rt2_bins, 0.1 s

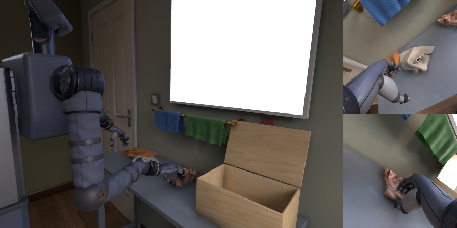R 514 -249 24, 47 -19 -86, 80 -33 50, 27, tips 15 27 123, 21 68 125, 4 70 125, -12 69 122, -27 72 110. L 454 139 130, 0 -1 -100, -99 14 0, 73, tips 15 -3 125, 21 -91 126, 4 -91 125, -12 -92 122, -28 -93 108. Camera -224 -815 506, 77 62 -15, 63 -77 1

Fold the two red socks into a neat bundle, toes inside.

0 129 128 128 128 128 128 236 128 132 127 128 126 127 128 127 128 128 127 128 128 127 128 128 128 128 128 128 128 61 128 128 128 128 128 128 128 128 128 128 128 128 128 128 128
